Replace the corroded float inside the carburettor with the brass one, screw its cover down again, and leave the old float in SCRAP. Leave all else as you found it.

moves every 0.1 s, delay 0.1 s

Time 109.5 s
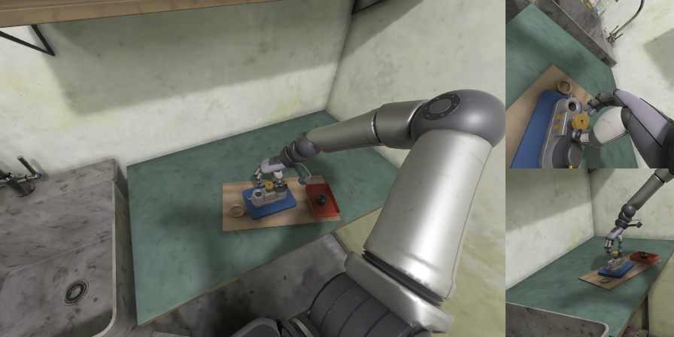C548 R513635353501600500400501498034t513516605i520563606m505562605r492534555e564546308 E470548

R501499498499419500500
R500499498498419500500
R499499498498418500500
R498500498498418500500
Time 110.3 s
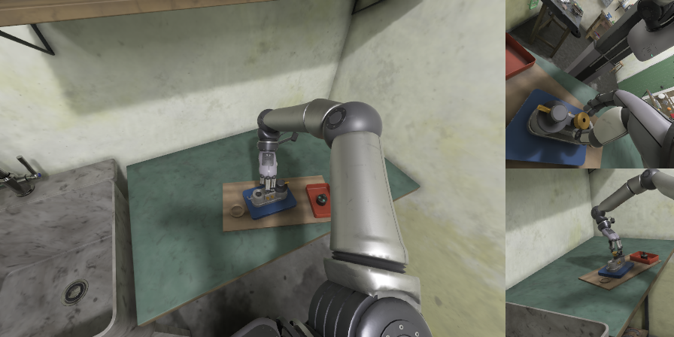C548 R514636353500600500510500400034t513516605i520563606m505562605r492534555e538555321 E470548

hold
R500500499500492500500
hold
hold
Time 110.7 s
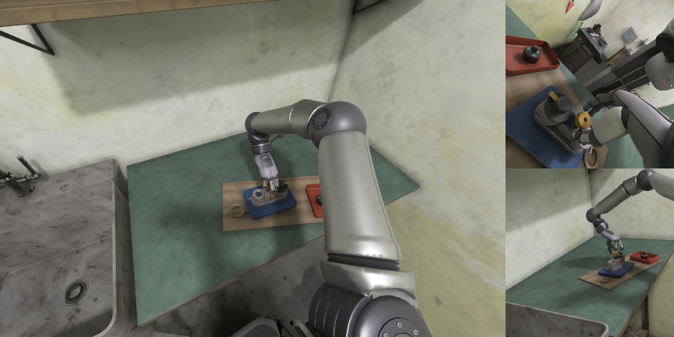C548 R514636353500600499532499405034t513516605i520563606m505562605r492534555e536555321 E470548

hold
Rt500505500i500495500m500497501
R500499499500501500500t500506500m500490501
R500499499500502500500t500506500i500494500m500495500
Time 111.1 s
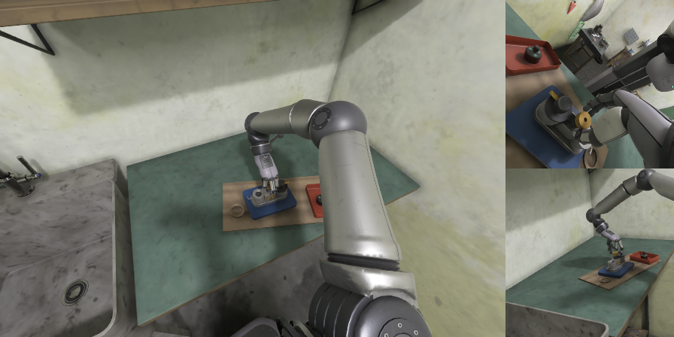C548 R514636353500600500533500405027t513519605i520559606m505559606r492534555e536555321 E470548

R500499499500504500500t500505500i500494500m500494500
R500499499500508500500t500501500i500499500m500497499
R500499499500515500500t500507498i500497499m500494498r500500499
R500500499500528500500t501513496i499495498m500492497r500500497
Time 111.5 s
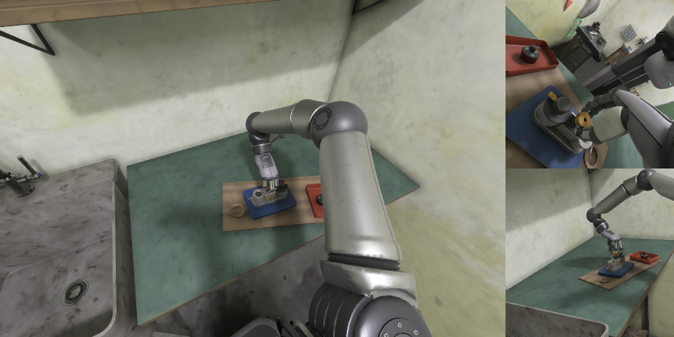C548 R514636353500600500526500403023t513521605i520556606m506556606r492534555e537555321 E470548

R500500499500543500500t501516495i499493498m499491496
R500499499501558500500
R500499499501569500500t502516496i499493498m499490497r500500498
R500499499500576500500m500491497r500500498
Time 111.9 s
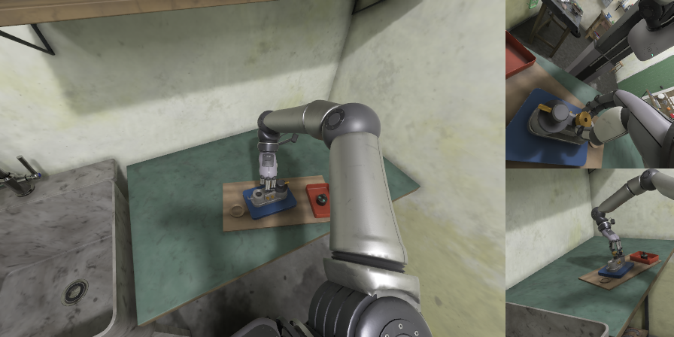C548 R514637353500600501475501403021t513522604i520556605m505555605r492534552e545555320 E470548

R500499499500579500500r500500498e552485479
R500499499499580501500
R499499499500581501500i499492498r500500498
R499499499500581501500
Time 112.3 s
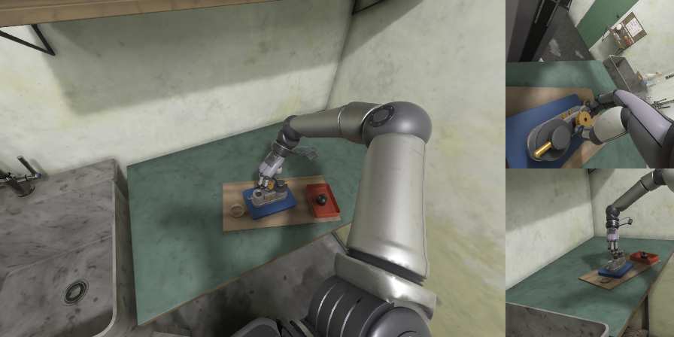C548 R514637353501600500412501452020t513523604i520556605m505555606r492534550e560551313 E470548

R499499499500581501500
R499499499500581501500r500501498
R499499499500581501500
R499499499500581501500
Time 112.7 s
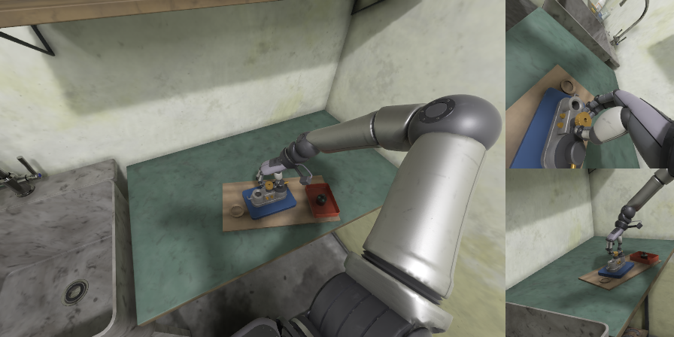C548 R513637353500600500406500534021t513521605i520555605m505555605r492535548e566542304 E470548

R500499499500581500500e467466494
R500499499500581500500t502517495i499495498r500501499
R501499499500581499500
R501499499500580498500
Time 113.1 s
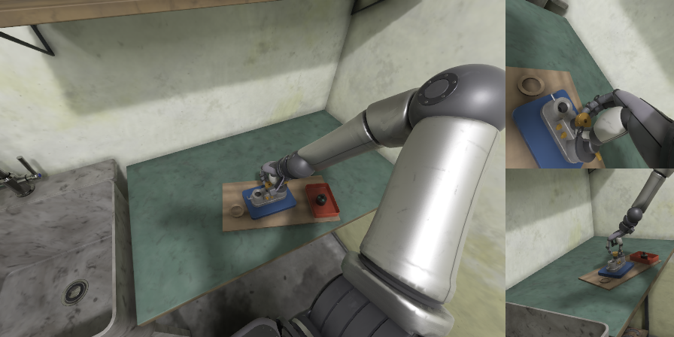C548 R513637354499600499463501593021t512521605i520555605m505555605r492536547e555532303 E470548

R500499499501580498500e427487510
R499499499501580498500
R499499499501581499500
R499500499500581499500
